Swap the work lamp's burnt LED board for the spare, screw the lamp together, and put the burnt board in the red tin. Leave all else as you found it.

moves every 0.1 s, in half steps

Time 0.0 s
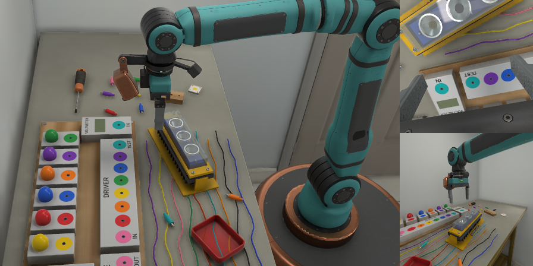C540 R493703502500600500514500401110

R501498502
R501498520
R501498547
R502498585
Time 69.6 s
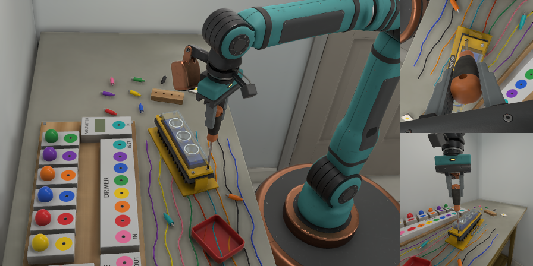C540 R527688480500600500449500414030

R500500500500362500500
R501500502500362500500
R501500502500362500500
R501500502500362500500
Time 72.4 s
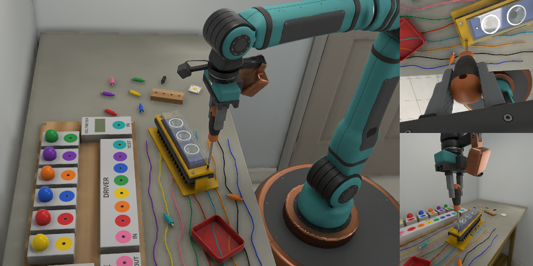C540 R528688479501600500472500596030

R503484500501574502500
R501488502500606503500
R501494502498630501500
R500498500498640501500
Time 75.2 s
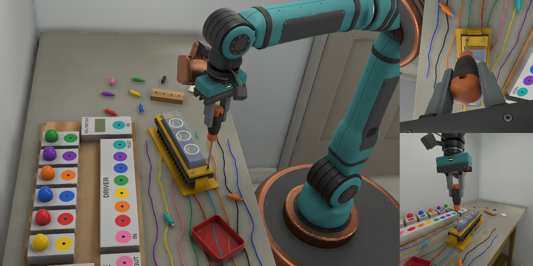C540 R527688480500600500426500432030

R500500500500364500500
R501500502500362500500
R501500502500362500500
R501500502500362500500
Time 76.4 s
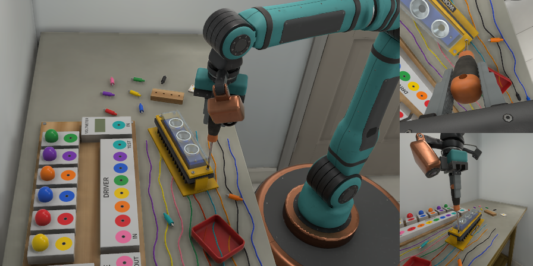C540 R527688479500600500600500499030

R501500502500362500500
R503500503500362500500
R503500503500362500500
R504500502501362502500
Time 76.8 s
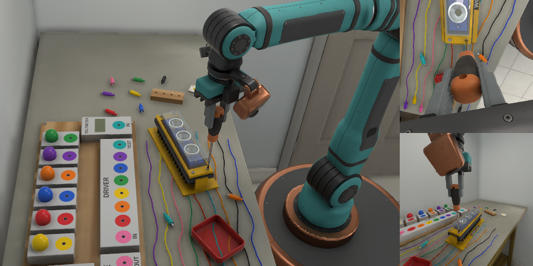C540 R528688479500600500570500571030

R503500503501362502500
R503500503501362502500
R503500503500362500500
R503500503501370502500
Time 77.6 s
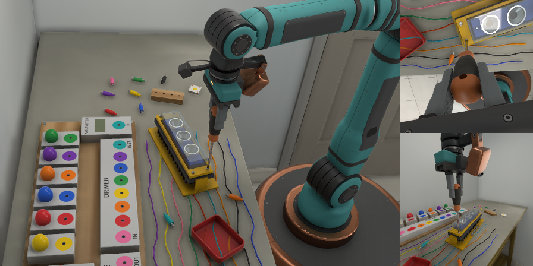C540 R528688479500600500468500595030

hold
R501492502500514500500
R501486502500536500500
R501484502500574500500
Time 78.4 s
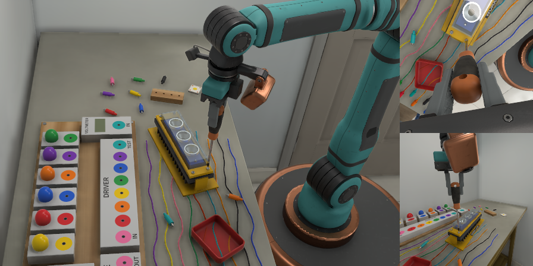C540 R527686479500600500550500587030

R501498502498642501500
R500498500500642500500
R498498501500642500500
R498498501500642500500
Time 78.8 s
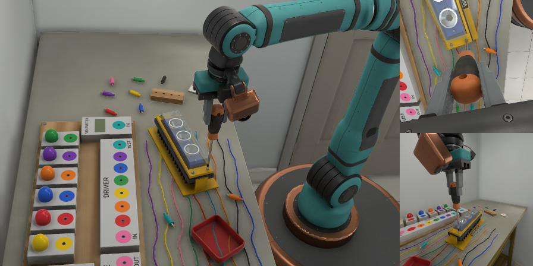C540 R527686479500600500598500521030

R500496503498642501500
R501496504498642501500
R501498504500644500500
R501498504500644500500
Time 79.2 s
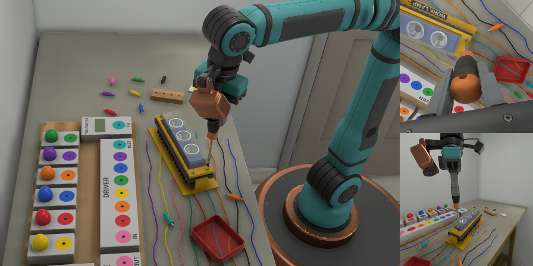C540 R527686479500600500581500442030

R503498503500642500500
R503498503501642502500
R503498503501642502500
R503498503500642500500
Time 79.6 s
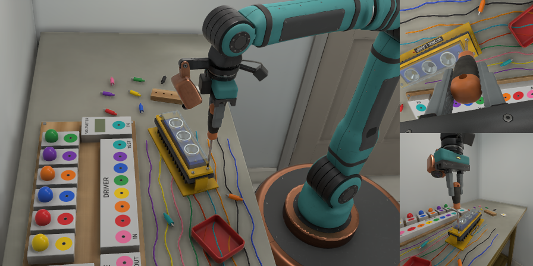C540 R527687480500600500512500401030

R503498503500642500500
R504496505500642500500
R505498503500644500500
R504498502500644500500
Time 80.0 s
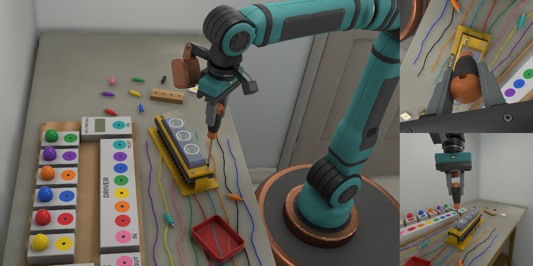C540 R527687480500600500434500425030

R504498502500636500500
R503504500500602500500
R503508500
R501508502500484500500
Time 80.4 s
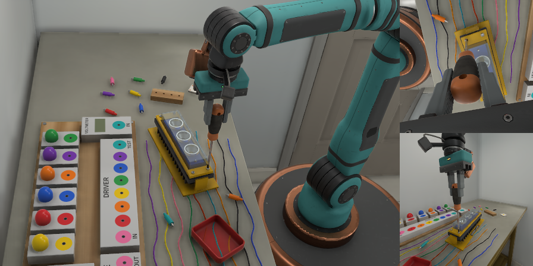C540 R528688480500600500405500469030

R501502502500424500500
R498500501500384500500
R500500500500368500500
R500500500500364500500
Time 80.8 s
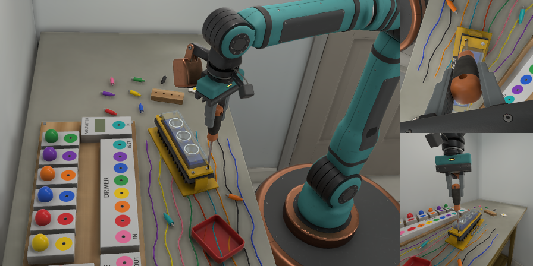C540 R527688480500600500441500419030

R500500500500362500500
R501500502500362500500
R501500502500362500500
R501500502500364500500
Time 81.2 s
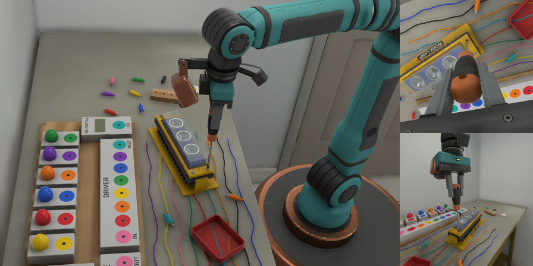C540 R527688480500600500517500402030

R503500500500364500500
R503500500500364500500
R503500500500362500500
R503500500500362500500
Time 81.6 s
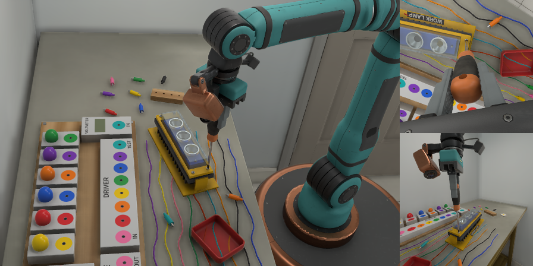C540 R527688479500600500582500443030

R503500500500362500500
R503500500500362500500
R501500502500362500500
R501500502500364500500
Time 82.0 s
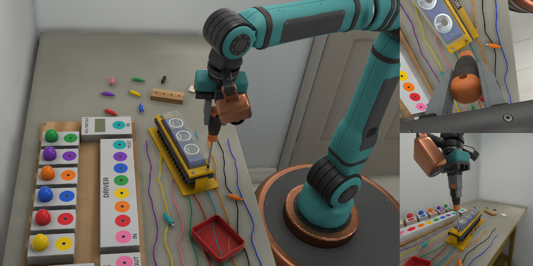C540 R527688479500600500598500520030

R503500503500364500500
R504500502501364502500
R504500502501362502500
R504500502501362502500
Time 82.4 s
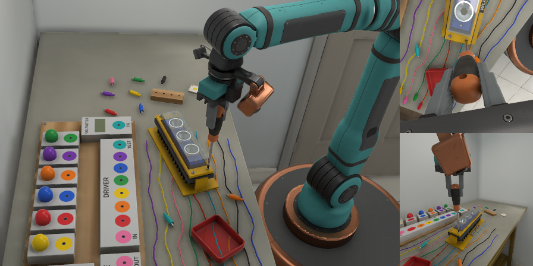C540 R528688479500600500555500584030

R503500503500362500500
R503500503500362500500
R503500503500370500500
R501500502501408502500
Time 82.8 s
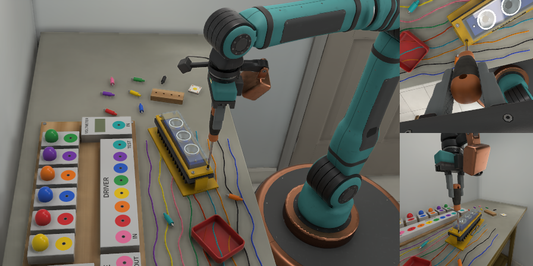C540 R528688479500600500480500598030

R501500502501450502500
hold
hold
hold
hold
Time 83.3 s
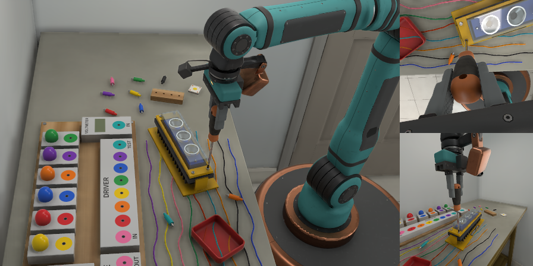C540 R528688479500600500467500594030

R501492502500516500500
R501486502500536500500
R501484502500574500500
R501488502498608501500
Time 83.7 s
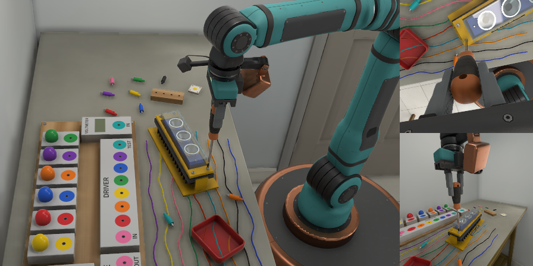C540 R528686479500600500493500600030

R501494502498632501500
R500498500500640500500
R500498500500642500500
R500498500500642500500
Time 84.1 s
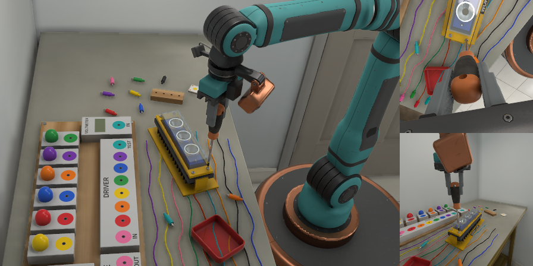C540 R527686479500600500567500574030

R500498500498642501500
R500498503498642501500
R500498503498642501500
R500498503500642500500
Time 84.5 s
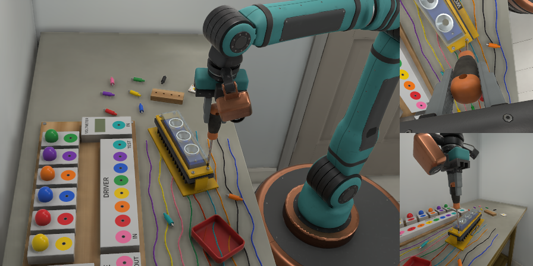C540 R527686479500600500600500500030

R500498503500642500500
R500498503500642500500
R501498504500642500500
R503496503500644500500
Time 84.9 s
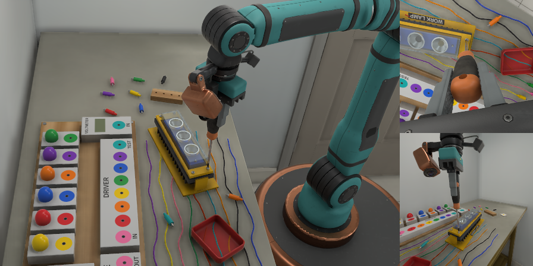C540 R527686480500600500568500426030

R504498505501644502500
R503498503501642502500
R503498503501642502500
R503498503498642501500
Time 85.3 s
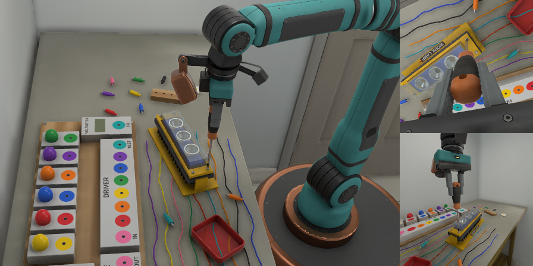C540 R527686480500600500491500400030

R505496503500642500500
R505496503500642500500
R504498502500642500500
R503500500500636500500
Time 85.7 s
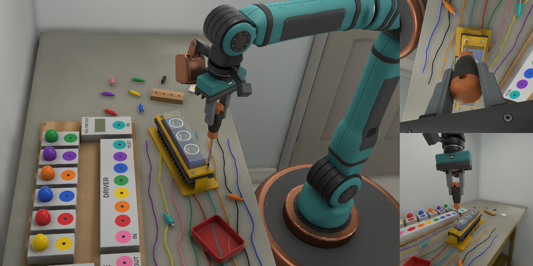C540 R527686480500600500420500440030

R504504502500604500500
R504508502
R501508502500486500500
R500504500500424500500
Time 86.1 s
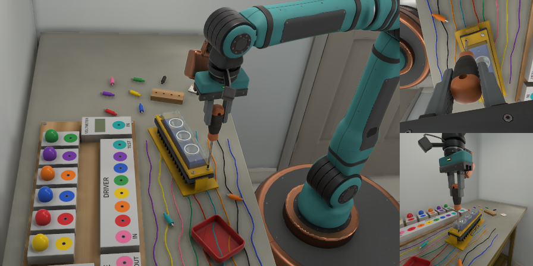C540 R528688480500600500407500462030

R498500501500382500500
R498500501500366500500
R500500500500362500500
R500500500500362500500
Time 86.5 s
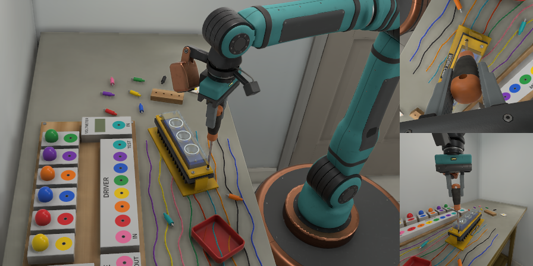C540 R527688480500600500459500409030

R500500500500362500500
R501500502500362500500
R501500502500362500500
R503500500500362500500
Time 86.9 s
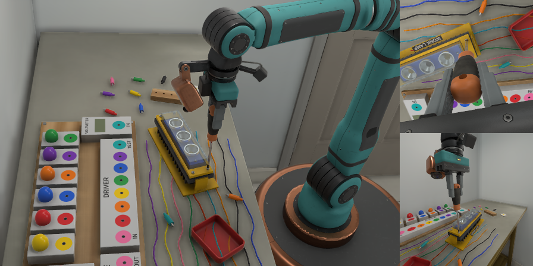C540 R527688480500600500536500407030

R503500500500362500500
R503500500500362500500
R503500500500362500500
R503500500500362500500
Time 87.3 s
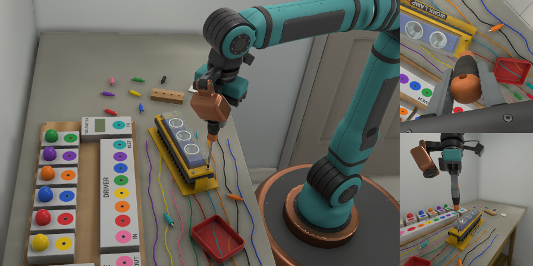C540 R527688479500600500592500460030

R503500500502362499500
R503500500502362499500
R501500502500362500500
R503500503500362500500
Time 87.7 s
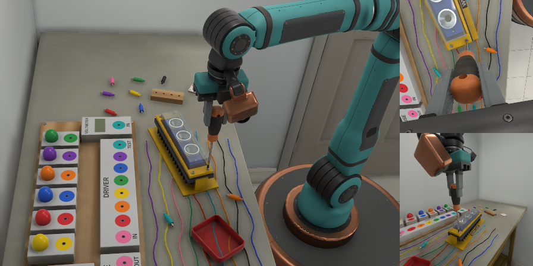C540 R527688479500600500593500538030

R503500503500362500500
R504500502501362502500
R503500503501362502500
R503500503501362502500
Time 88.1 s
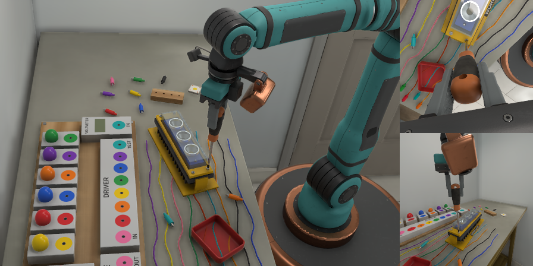C540 R528688479500600500547500588030

R503500503500362500500
R503500503501368502500
R501500502501406502500
R501500502501448502500
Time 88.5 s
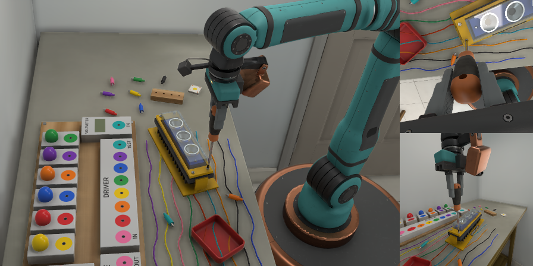C540 R528688479500600500472500596030

hold
hold
hold
hold
R501492502500514500500
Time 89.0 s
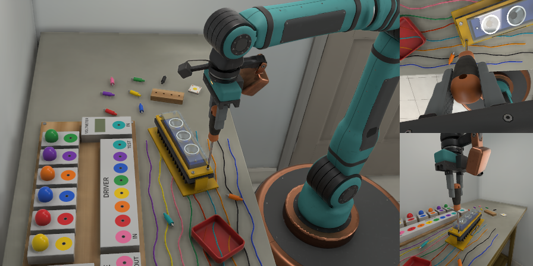C540 R528688479500600500468500595030

R501486502500536500500
R501484502500574500500
R501488502500606503500
R501494502498630501500
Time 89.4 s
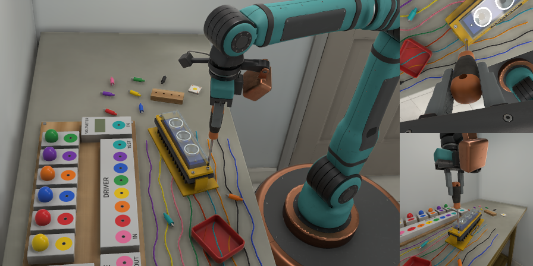C540 R528686479500600500502500600030

R500498500498640501500
R500498500500642500500
R500498500500642500500
R500498500500642500500
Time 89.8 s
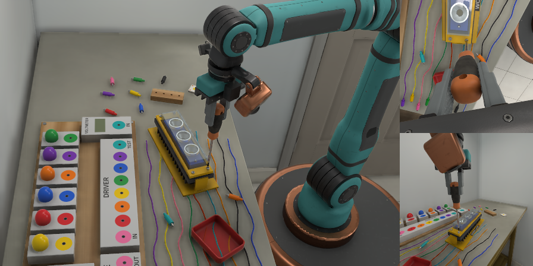C540 R527686479500600501581500559030

R500498503498642501500
R500498503498642501500
R500498503498642501500
R500498503500642500500
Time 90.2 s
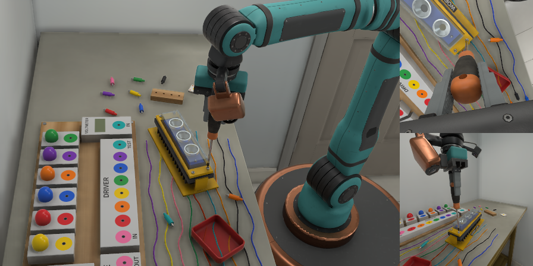C540 R527686479500600500598500480030

R501498504500644500500
R501498504500644500500
R503496503498642501500
R503496503500642503500
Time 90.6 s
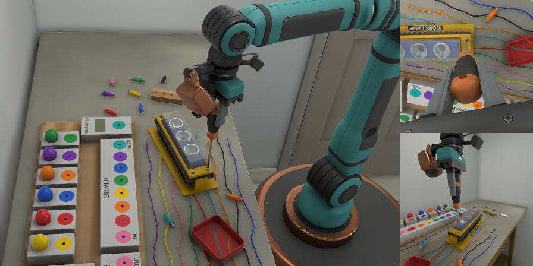C540 R527686480500600500551500414030

R503498503501642502500
R504498505500642500500
R503498503500642500500
R504498505500642500500
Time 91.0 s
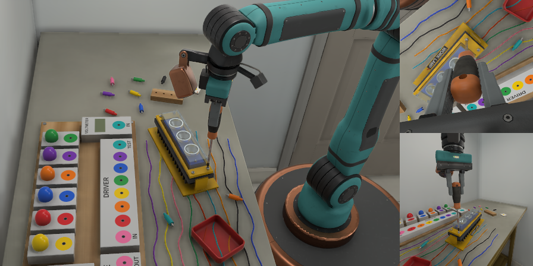C540 R527686480500600500471500404030

R504498502500644500500
R504498502500644500500
R504498502500636500500
R504504502500602500500
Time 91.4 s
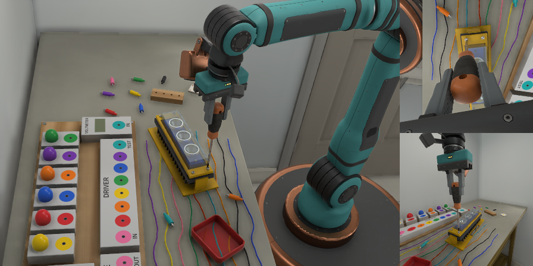C540 R527686480500600500410500456030

R503508500
R503508500500486500500
R500504500500428500500
R498500501500390500500
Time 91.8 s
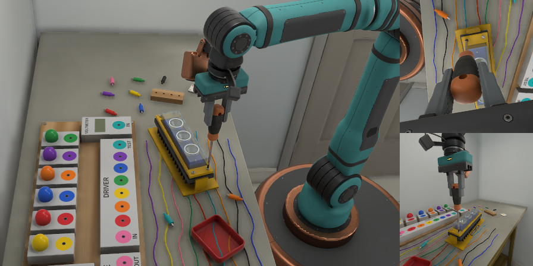C540 R527688480500600500414500448030

R498500501500376500500
R498500501500370500500
R501500502500368500500
R501500502500368500500
